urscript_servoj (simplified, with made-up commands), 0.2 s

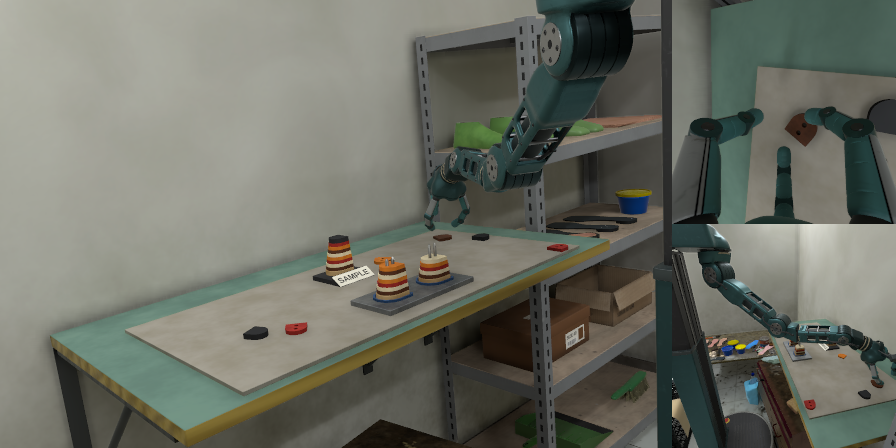R joints 31 47 47 15 -25 164, 701 -349 59, 45 -20 -87, -79 36 -50, 57, tips 0 -37 153, 32 18 153, -32 18 153. Torso joints 713. Base. Camera -428 905 409, 77 -61 -20, -64 -76 -11
servoj([0.5413, 0.8207, 0.8254, 0.2562, -0.4442, 2.8690])
rq_move(157)
set_thumb([0.000, -0.037, 0.153])
set_index([0.032, 0.018, 0.153])
set_middle([-0.032, 0.018, 0.153])
set_torso([0.713])
set_base([0.000, 0.000, 0.0000])

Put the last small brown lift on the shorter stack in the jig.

servoj([0.5415, 0.8260, 0.7864, 0.2765, -0.4119, 2.8466])
rq_move(161)
set_thumb([0.000, -0.034, 0.152])
set_index([0.030, 0.017, 0.152])
set_middle([-0.030, 0.017, 0.152])
set_base([0.000, 0.000, -0.0006])
